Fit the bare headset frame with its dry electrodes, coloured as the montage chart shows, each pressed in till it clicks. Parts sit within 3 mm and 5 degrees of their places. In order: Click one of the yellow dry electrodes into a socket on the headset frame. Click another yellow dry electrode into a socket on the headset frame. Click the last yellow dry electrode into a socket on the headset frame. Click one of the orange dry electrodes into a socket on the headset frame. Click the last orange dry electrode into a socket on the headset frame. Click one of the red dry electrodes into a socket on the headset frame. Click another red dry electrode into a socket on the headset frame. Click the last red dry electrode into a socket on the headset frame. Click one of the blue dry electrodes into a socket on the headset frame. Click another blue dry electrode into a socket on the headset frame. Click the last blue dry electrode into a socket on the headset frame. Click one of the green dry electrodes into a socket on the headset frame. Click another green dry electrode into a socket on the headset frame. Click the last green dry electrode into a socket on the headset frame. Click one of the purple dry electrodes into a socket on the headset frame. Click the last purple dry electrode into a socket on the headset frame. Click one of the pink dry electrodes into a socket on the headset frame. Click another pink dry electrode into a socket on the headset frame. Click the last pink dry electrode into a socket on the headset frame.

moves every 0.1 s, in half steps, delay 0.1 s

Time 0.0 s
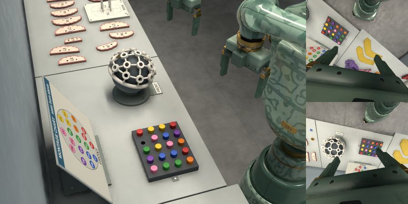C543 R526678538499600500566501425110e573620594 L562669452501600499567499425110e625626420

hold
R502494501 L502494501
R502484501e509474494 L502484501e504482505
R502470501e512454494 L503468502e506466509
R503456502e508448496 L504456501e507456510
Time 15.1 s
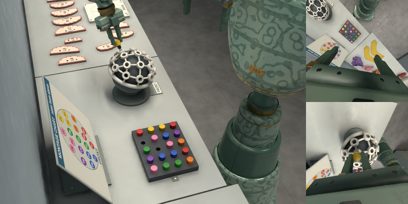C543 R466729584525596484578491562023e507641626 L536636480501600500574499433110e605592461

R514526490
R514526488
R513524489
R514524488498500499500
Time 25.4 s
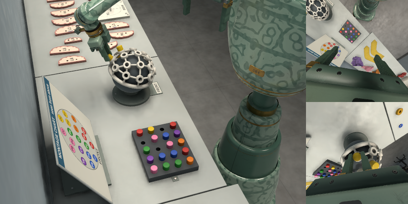C543 R457740574532595505518489598023e499662606 L536636480501600500574499433110e605592461

R521514498
R511508498
R504500498
R503498500
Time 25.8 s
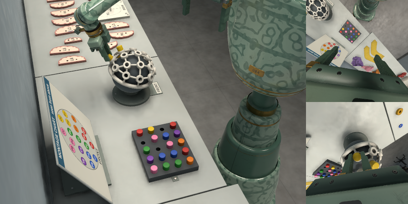C543 R457740574532594505518489598023e499662606 L536636480501600500574499433110e605592461

hold
hold
R502498501500500500500
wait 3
R503498500500500500514
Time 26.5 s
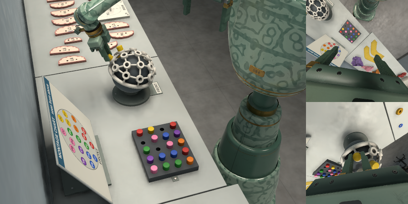C543 R457740574532594505518489598023e499663605 L536636479501600500574499433110e605592461

hold
hold
hold
R497498500
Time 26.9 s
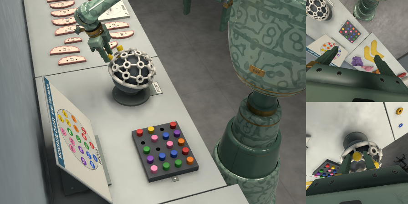C543 R458739574532594505518489598037e499663605 L537636480501600500574499433110e605592461

R484486501500498500500
R468470500
R461456479502500504500
R462450453502500511500
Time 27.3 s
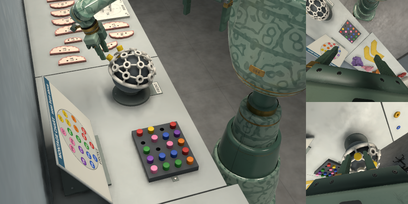C543 R453735574532595505517489598037e498663603 L536636480501600500574499433110e605592461

R484460432501500516500
R511478419500500520500
R532496414503500524500
R543506413503500527500
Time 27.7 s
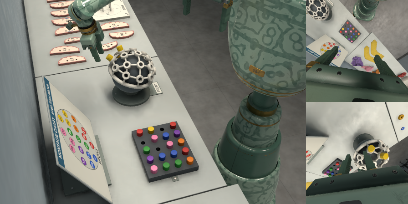C543 R451728558520598506519490598037e496661599 L536636479501600500574499433110e605592461

R552518414500500527500
R559526417500500527500
R565536426502500528500
R569542434502500528500
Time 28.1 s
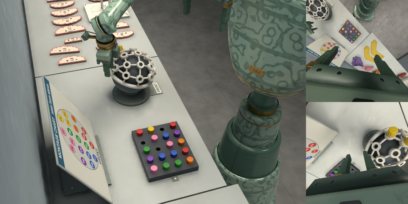C543 R462733540499600508521493598037e497663598 L536636480501600500574499433110e605592461

R572548441500500527500
R570550447500500527500
R569552448502500528500
R568554446502500528500
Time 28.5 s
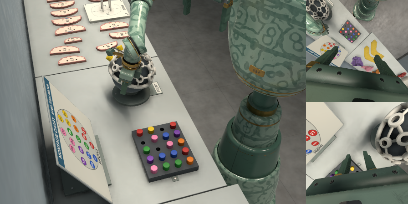C543 R477744527478597509522496598037e498671593 L536636480501600500574499433110e605592461

R570556444502500528500
R570556447502500528500
R569556448503500524500
R564560452502500518500
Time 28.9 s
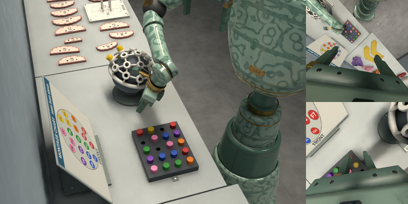C543 R492756515458590511522498597037e504684579 L536636480501600500574499433110e605592461

R544560465499500512500
R524554483498500506500
R509540494
R503522500500498500500
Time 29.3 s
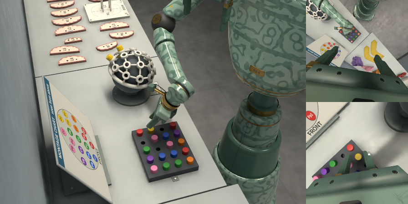C543 R501769508451587512523500597037e512694568 L537636479501600500574499433110e605592461

hold
R500502500
R500500500
hold
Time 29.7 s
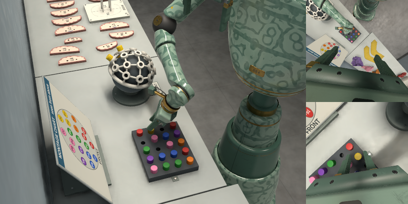C543 R501771508451587511522500598037e514695568 L537636480501600500574499433110e605592461

hold
R502516501
R503534500
R503534500
R500524500
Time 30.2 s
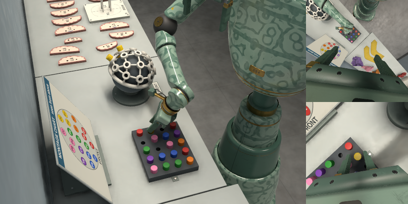C543 R501774508451587511522500598037e515696566 L536636480501600500574499433110e605592461

R502514501
hold
hold
R500498500500500500475
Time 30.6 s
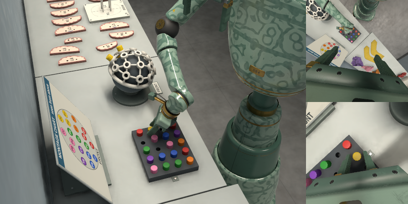C543 R501778508451587511522500598037e516697565 L536636480501600500574499433110e605592461

hold
hold
hold
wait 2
R500476500
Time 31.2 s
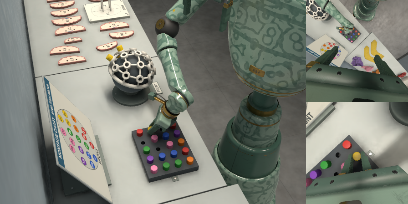C543 R501778508451587511522500598023e516697565 L536636480501600500574499433110e605592461

R500448500e479482512
R495422504498502499500e468472521
R488406513498504496500
R469408527495508494500
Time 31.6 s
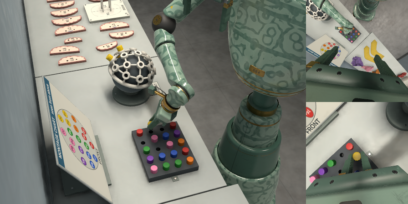C543 R500768509452587510522501597023e512693568 L536636479501600500574499433110e605592461

R450418543493512490500
R441426551489514485500
R440428553486516482500
R440430553485518480500
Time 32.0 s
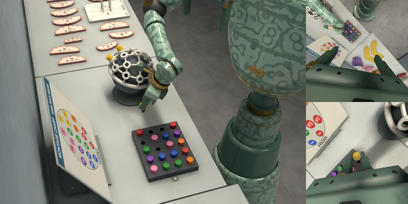C543 R491749516459591508530505595023e503683582 L536636479501600500574499433110e605592461

R441430551485518480500
R441430551485518480500
R440432553486518478500
R439436557487518476500
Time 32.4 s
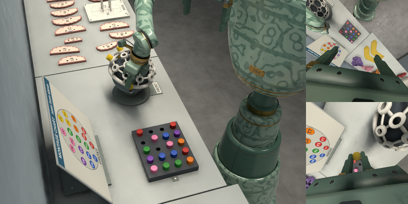C543 R478734528474596501543510590023e499668598 L536636480501600500574499433110e605592461

R440440563487518476500
R444448571489516477500
R447458578489516477500
R451468586487516476500
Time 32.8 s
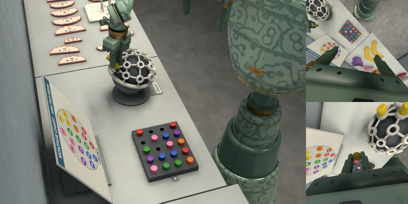C543 R465721542491599494556510582023e499656610 L536636480501600500574499433110e605592461

R455478591489516475500
R461490595491514474500
R467502597491514474500
R475512597493514475500
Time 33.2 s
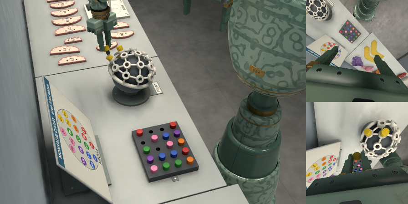C543 R456717561509599486567505574023e502648618 L536636480501600500574499433110e605592461

R483520593493512475500
R488526585493510478500
R494530577494508481500
R499538573497508483500
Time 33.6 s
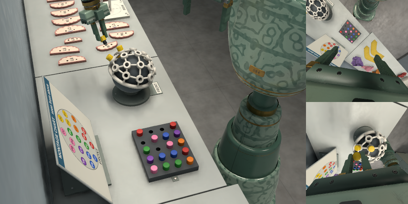C543 R451721581525594478573497568023e503649619 L536636480501600500574499433110e605592461

R506544568498506486500
R518552547498504489500
R529556528500502493500
R528542505
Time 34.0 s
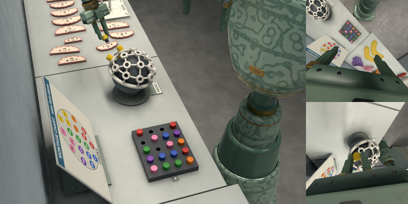C543 R453730595534590473576490565023e502656615 L536636480501600500574499433110e605592461

R523524489500500500500
R515512489
R507504493
R502500497
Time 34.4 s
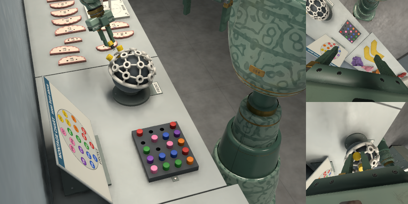C543 R458737595535590474576489565023e503657617 L537636480501600500574499433110e605592461

hold
hold
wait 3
R505504496
R510510490
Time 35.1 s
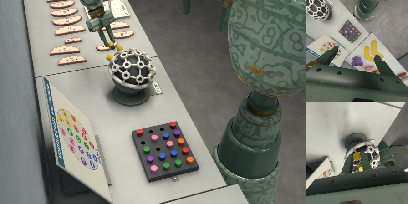C543 R458737594535590474576489564023e503656617 L536636480501600500574499433110e605592461

R515514486501500498500
R520516482
R521516481
R520516482
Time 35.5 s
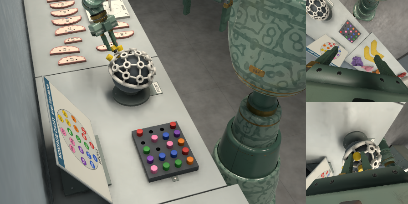C543 R461741591536590474576488564023e504657618 L536636480501600500574499433110e605592461

R520516482
R520514482
R520516482
R518514486
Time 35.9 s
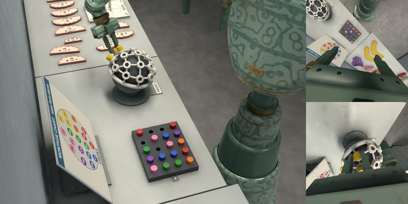C543 R463742589534590475576489564023e504656619 L536636480501600499574499433110e605592461

R511508491
R505502496
R504500498497498498500
hold
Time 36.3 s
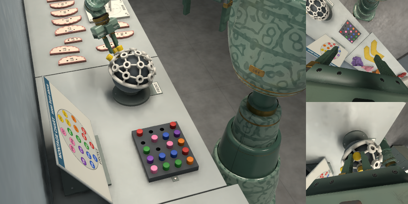C543 R463742589535590474576489564023e504656619 L536636480501600500574499433110e605592461

hold
R502498497498498499510
R501498498498498499514
hold
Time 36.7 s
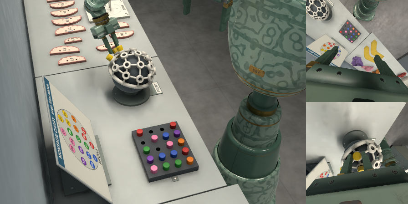C543 R463742589535590474576489564037e504656619 L536636480501600500574499433110e605592461

R499496502
R488486513
R477472523
R470448518502500501500
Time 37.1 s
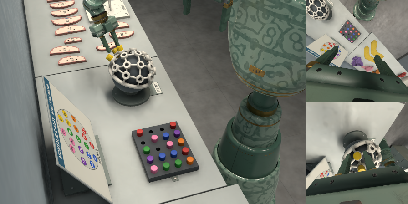C543 R461740591536590474575489565037e504657618 L536636480501600500574499433110e605592461

R473432503504502501500
R492432477506502502500
R512442452508502503500
R524450439509504504500
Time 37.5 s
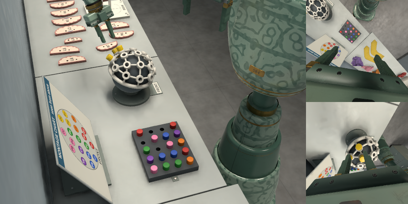C543 R457727589534591476576488564037e503652619 L536636480501600500574499433110e605592461

R528456434511504505500
R533462430511504505500
R537470431511506505500
R539480432511506505500
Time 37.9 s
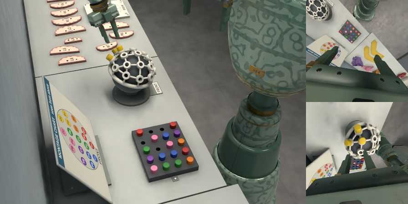C543 R463718574529594483579486560037e505645622 L536636480501600500574499433110e605592461

R539486432511504505500
R543496433511504505500
R545504434510506507500
R548512436510506507500
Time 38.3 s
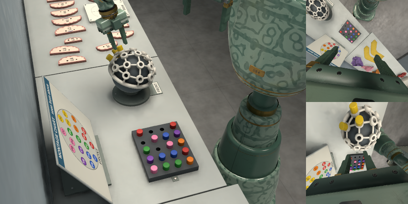C543 R472716560524597491582485556037e503647620 L536636480501600500574499433110e605592461

R551520436513506507500e484530467
R553530437513506507500
R554536438511506508500
R557542440511508508500
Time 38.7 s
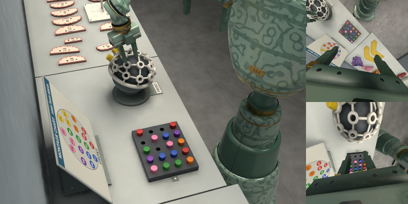C543 R483721546518598498585485550037e500653614 L536636480501600500574499433110e605592461

R556544439510508510500
R557546437512508511500
R561548435512508511500
R562550434512508511500
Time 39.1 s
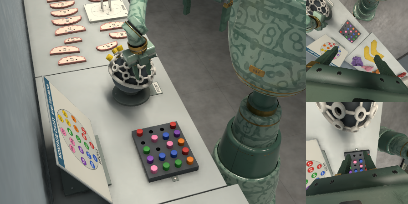C543 R495732532511599506589487544037e498664602 L536636480501600500574499433110e605592461

R561552435512508511500
R561552435511508513500
R561552435511508513500
R559552434511508513500
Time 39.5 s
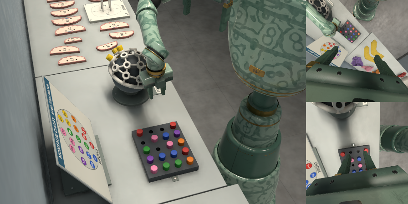C543 R508743518503599515592491537037e499676583 L536636480501600500574499433110e605592461

R559552434510508514500
R561554435508508513500
R561554435507506510500
R556556439504504508500
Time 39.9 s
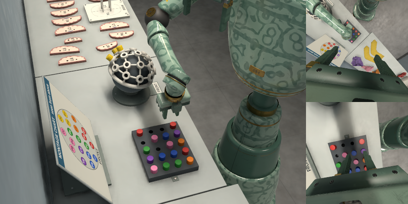C543 R521755503495597522595497531037e506685562 L536636479501600500574499433110e605592461

R550558447503502507500
R533554467
R515546486
R502532497
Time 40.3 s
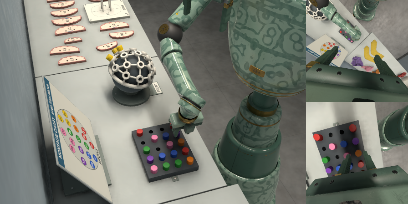C543 R530767493492596525595500530037e518692547 L537636479501600500574499433110e605592461

R499516502
R500506500
hold
hold
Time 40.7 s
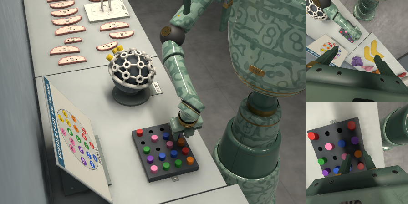C543 R530771493492597525595500530037e520694546 L536636480501600500574499433110e605592461

hold
hold
R502510501
R502522501
R503528500500502500500
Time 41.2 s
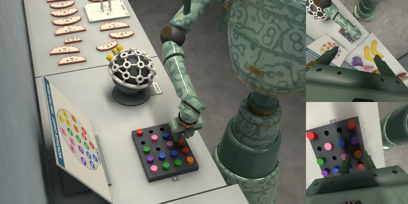C543 R530772493492597525595500530037e521694546 L536636480501600500574499433110e605592461

R503530500
R502524501
R500514500
hold
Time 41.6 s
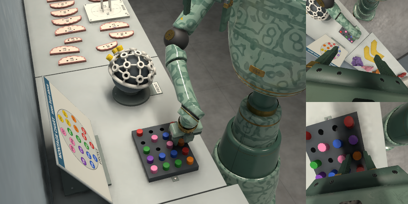C543 R530778493492597525596500529037e524696545 L537636479501600500574499433110e605592461

hold
R502500501500500500475
hold
hold
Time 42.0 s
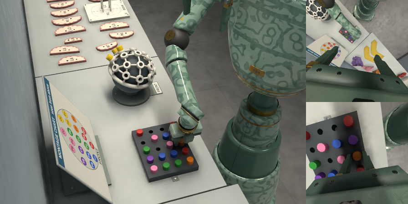C543 R530779493493597525596500529024e524696545 L536636480501600500574499433110e605592461

hold
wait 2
R499476502
R499452502
R499428504
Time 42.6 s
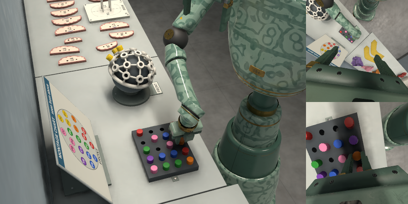C543 R530775493492597525596500529023e523696546 L537636479501600500574499433110e605592461

R498414513498498499500
R494426535496498499500
R492446556494498498500
R490458569492498497500
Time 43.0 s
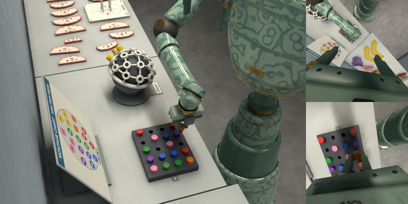C543 R529759498492597521595501530023e514691552 L537636479501600500574499433110e605592461

R489462573490496497500
R490462576485496497500
R489462578481494496500
R488462582481494496500
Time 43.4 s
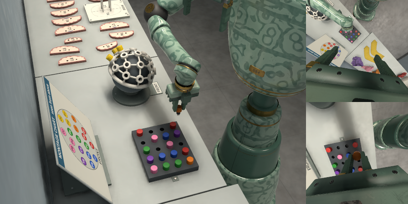C543 R527751514493599510594503533023e505686571 L536636479501600500574499433110e605592461

R487460584480494498500
R486460581478494497500
R489462578480494498500
R489466571481494499500
